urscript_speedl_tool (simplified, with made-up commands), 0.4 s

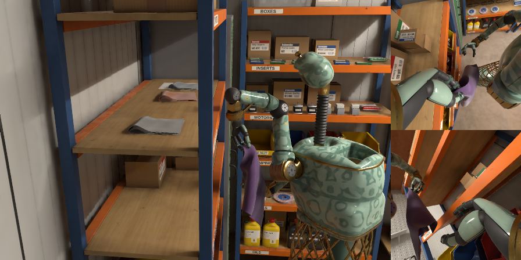R 244 765 1501, -12 -18 -98, -86 -47 20, 51, tips 13 8 104, 18 71 105, 4 72 105. L 187 495 1317, 51 75 -43, 41 -65 -64, 0, tips 15 -35 102, 18 -48 104, 4 -48 104. Camera 1856, 0 31 95, 100 1 0

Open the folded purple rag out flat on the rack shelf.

right: speedl(in_tool([-0.043, 0.022, 0.077, -0.11, 0.55, 0.85]), a=5)
right: rq_move(90)
right: set_thumb([0.000, -0.006, 0.000])
right: set_index([0.000, 0.007, 0.000])
right: set_middle([0.000, 0.000, 0.000])
left: speedl(in_tool([0.000, 0.000, 0.000, 0.00, 0.00, 0.00]), a=5)
left: rq_move(255)
left: set_thumb([0.000, 0.000, 0.000])
left: set_index([0.000, 0.000, 0.000])
left: set_middle([0.000, 0.000, 0.000])
